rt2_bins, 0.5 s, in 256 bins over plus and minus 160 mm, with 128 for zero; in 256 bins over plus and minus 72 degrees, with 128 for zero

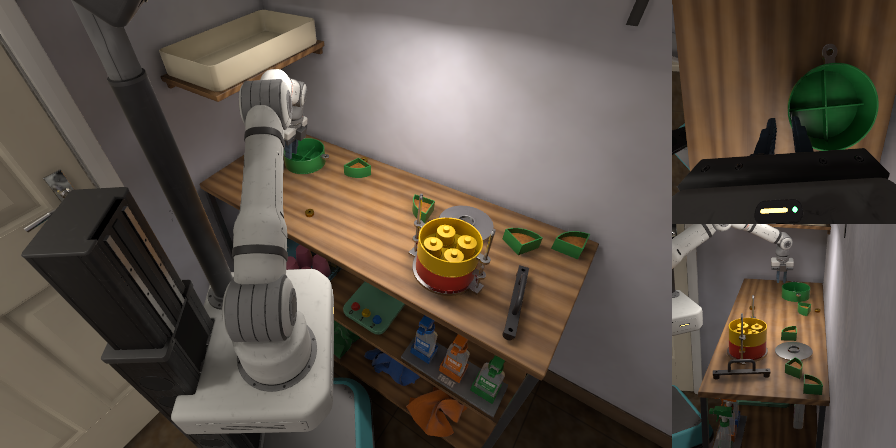R 28 713 95, -19 10 -98, 50 87 0, 22. Base. Camera 236 -379 810, -5 72 -70, 100 0 -7

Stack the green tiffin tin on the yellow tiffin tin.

0 123 134 123 127 128 130 205 128 128 128
